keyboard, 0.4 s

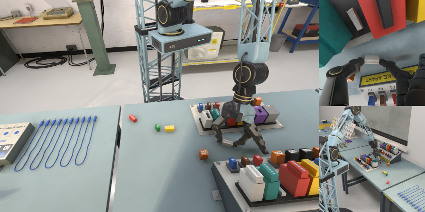R 267 556 385, -11 95 -29, 93 -1 -36, 40, tips 0 -33 176, 30 125 157, 0 30 178, -30 124 157. Camera 585, -2 68 73, 100 3 0

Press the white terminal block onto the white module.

> r3 x20 thumb 0 29 -13 index 0 -9 7 middle 0 -44 -23 ring 0 -9 7
